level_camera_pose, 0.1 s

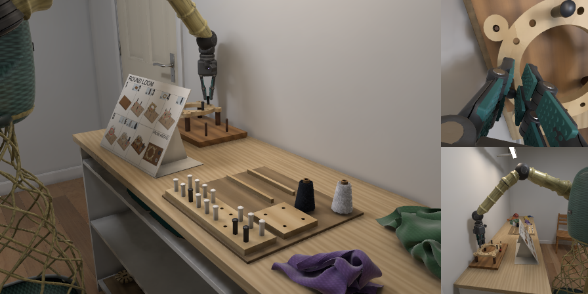R -58 372 1778, 0 100 0, -100 0 -7, 13. Base. Camera 521, 0 33 95, 100 1 0
R485593694500600500400500493013 B500500500

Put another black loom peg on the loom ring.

R485593694500600500400500493028
